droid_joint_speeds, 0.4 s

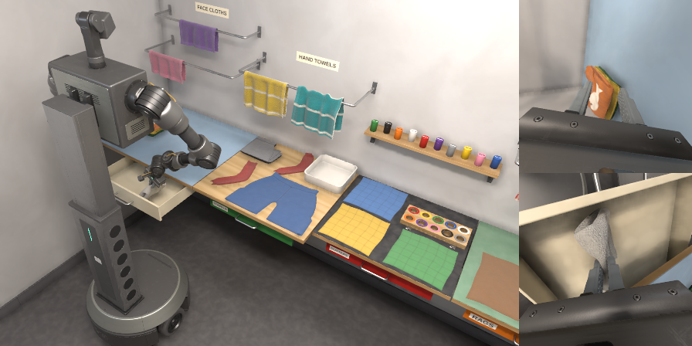R joints 33 17 -109 96 -13 -44 -50, 240 27 771, 11 46 -88, 4 88 47, 10. L joints 4 38 -60 114 52 -47 -70, 476 271 937, 85 5 -53, -53 2 -85, 45. Torso joints 918. Base. Camera -884 -1323 2112, 68 42 -60, 54 -84 3

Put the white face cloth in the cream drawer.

[0.00, 0.00, -0.06, -0.15, -0.13, -0.05, 0.07, 0.93, 0.00, 0.01, 0.00, 0.00, -0.01, 0.00, 0.02, 0.59, -0.002, 0.000, 0.000, 0.000]
